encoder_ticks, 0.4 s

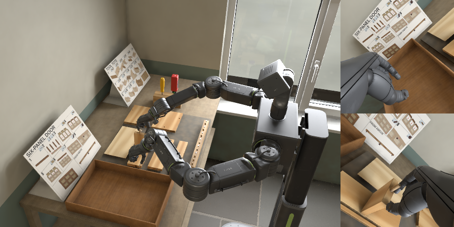R joints 90 19 -101 64 -117 54 -123, 695 -86 977, 3 0 -100, 100 1 3, 13, tips 12 21 105, 12 57 105, 5 37 62, -8 34 55, -18 33 50. L joints 90 46 -88 94 61 -69 53, 615 203 1042, 0 0 -100, -100 0 0, 14, tips 13 -21 104, 13 -58 106, 5 -36 63, -9 -34 56, -18 -33 50. Torso joints 745. Base. Camera 164 1259 2134, 22 -78 -58, -96 -28 2
3071,2259,894,2771,716,2668,653,13,12,21,105,12,57,105,5,37,62,-8,34,55,-18,33,50,3071,2573,1051,3120,2746,1267,2650,14,13,-21,104,13,-58,106,5,-36,63,-9,-34,56,-18,-33,50,745,0,0,2048

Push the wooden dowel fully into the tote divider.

3083,2257,901,2766,747,2691,627,13,12,21,105,13,59,106,5,37,62,-8,34,55,-18,33,50,3073,2574,1052,3123,2747,1265,2651,13,13,-21,104,13,-58,106,5,-36,63,-9,-34,55,-18,-33,50,745,0,0,2048
